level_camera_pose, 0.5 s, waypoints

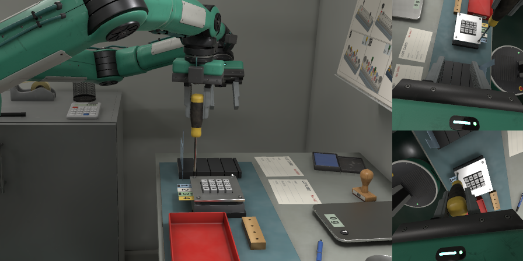R 12 343 1187, -1 100 0, 99 0 -16, 29. L 83 363 1341, 6 71 -70, -100 0 -8, 52. Base. Camera 559, 1 31 95, 100 -3 0
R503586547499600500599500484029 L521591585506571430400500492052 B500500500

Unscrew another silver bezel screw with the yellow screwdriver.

R503586547500600500599500516019 L521591585506572431400500491052
